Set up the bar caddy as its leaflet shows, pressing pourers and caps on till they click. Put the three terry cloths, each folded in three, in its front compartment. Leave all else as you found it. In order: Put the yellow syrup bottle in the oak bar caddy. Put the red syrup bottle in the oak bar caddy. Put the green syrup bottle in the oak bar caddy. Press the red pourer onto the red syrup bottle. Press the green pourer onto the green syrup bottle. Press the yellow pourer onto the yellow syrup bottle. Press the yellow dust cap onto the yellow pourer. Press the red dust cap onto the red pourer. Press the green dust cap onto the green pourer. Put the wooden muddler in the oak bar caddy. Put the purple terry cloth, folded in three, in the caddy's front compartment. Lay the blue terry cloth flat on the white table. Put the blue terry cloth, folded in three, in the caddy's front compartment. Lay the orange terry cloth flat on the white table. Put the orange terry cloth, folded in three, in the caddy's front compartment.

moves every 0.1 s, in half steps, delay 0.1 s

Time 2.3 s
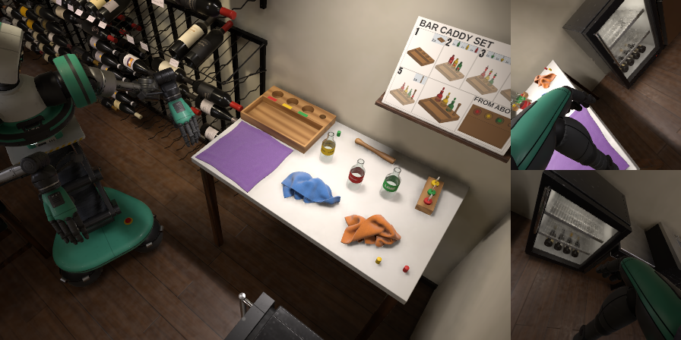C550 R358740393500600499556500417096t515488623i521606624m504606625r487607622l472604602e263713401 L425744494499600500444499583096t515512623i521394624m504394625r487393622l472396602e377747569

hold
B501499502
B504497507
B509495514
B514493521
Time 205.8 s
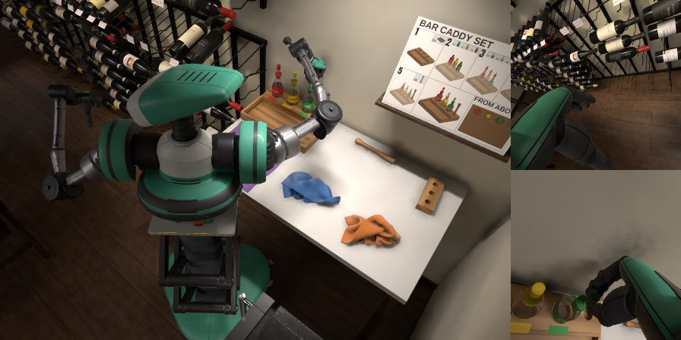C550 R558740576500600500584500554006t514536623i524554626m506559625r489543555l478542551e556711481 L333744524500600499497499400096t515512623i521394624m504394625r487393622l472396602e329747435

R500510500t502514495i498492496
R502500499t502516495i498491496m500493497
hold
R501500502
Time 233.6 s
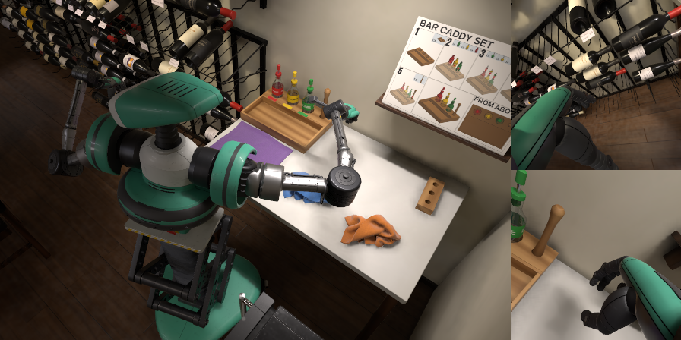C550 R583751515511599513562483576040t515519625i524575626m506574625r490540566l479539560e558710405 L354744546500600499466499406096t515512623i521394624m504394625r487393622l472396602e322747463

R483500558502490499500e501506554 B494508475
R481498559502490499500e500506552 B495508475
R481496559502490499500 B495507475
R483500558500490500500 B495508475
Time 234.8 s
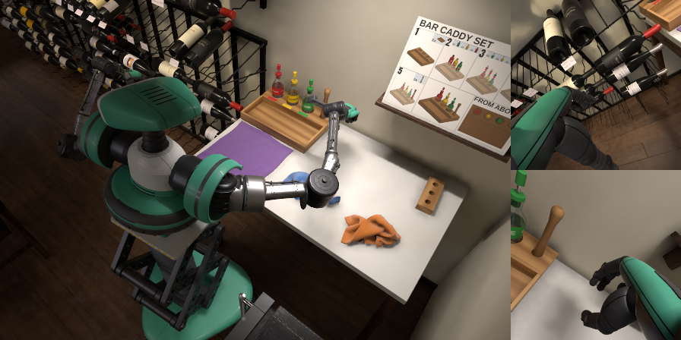C550 R583751516511599513562483576040t515519625i524575626m506574625r490540566l479539560e543716408 L372744557500600499447499415096t515512623i521394624m504394625r487393622l472396602e323747483

R488498542502492499500 B496506482
R487498540502494499500 B496505483
R489498535499494498500 B497505484
R492498531500494500500 B497504485
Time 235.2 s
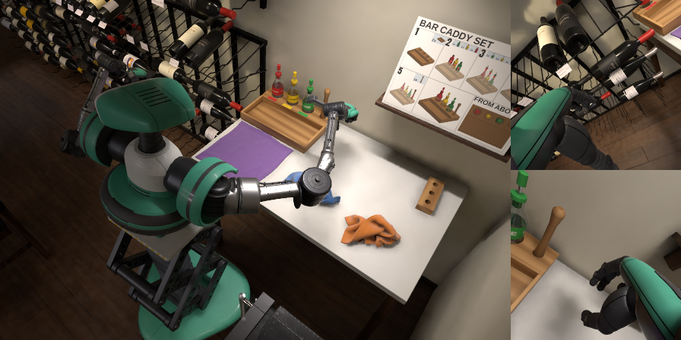C550 R582751516511599514562483576040t515519625i524575626m506574625r490540566l479539560e538716410 L376744560500600499443499418096t515512623i521394624m504394625r487393622l472396602e324747488

R492500531500494500500 B497504486
R491500530502496499500 B497504488
R492498524502496499500 B498504489
R491498522 B498503491
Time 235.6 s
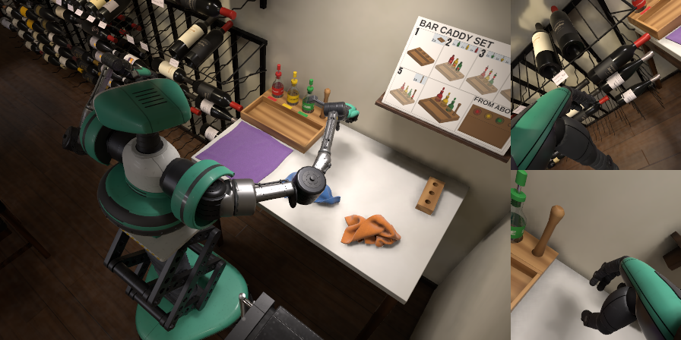C550 R583751516511599513562483576040t515519625i524575626m506574625r490540566l479539560e534716411 L380744561500600499439499420096t515512623i521394624m504394625r487393622l472396602e325747491

R494498519500496500500 B498502492
R497502515 B499502493
R498500510 B499502494
R498500510 B499501496
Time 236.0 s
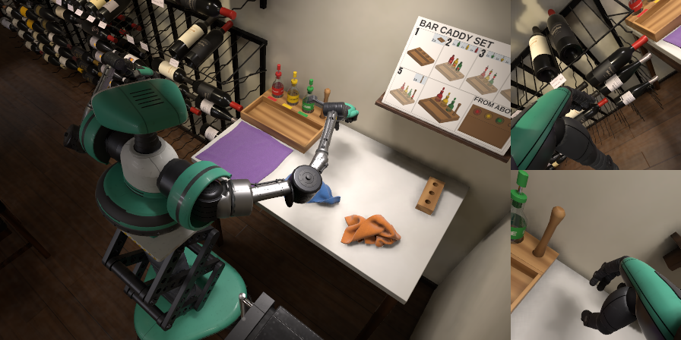C550 R582751516511599513562483576040t515519625i524575626m506574625r490540566l479539560e531716412 L383744562500600499437499422096t515512623i521394624m504394625r487393622l472396602e325747494

Re499492503
R498498501500498500500
hold
hold
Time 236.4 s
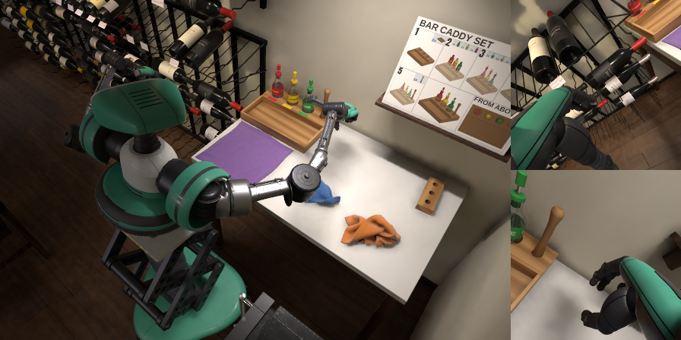C550 R582751516511599513562483576040t515519625i524575626m506574625r490540566l479539560e531715412 L383744562500600499437499422096t515512623i521394624m504394625r487393622l472396602e326747494

hold
hold
Lr500502500
Li501500500m501500500r500520501l501508504
Li502500500r501551487l503537506
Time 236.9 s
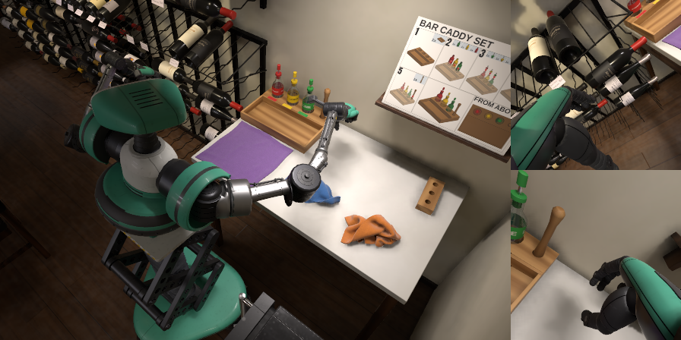C550 R582751516511599513562483576040t515519625i524575626m506574625r490540566l479539560e531715413 L383744562500600499437499422096t515512623i521394624m504394625r487395622l472396602e326747494

Li502500500m502500500r502562457l507561486
Lr502541448l506553460
Lr502515463l504526456
Lr501501487l500504474
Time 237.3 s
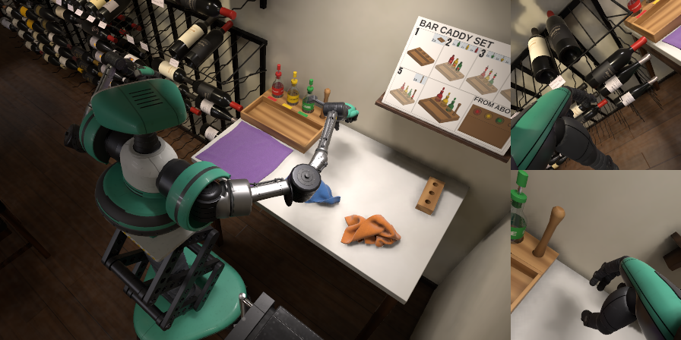C550 R582751516511599513562483576040t515519625i524575626m506574625r490540566l479539560e531715412 L383744562500600499437499422096t515512623i523394624m506394625r489460576l479461579e326747494

Ll500500492
R496500497t500498500i500502500m500502500 L504500498t500498501i500506501m500503500r500499496l501499495
R478500491498500501500t500497500i500503500m500503500 L520500490t500492501i500511501m500508500
R456500485 L536500479t500489501i501514501m500512500r500500497
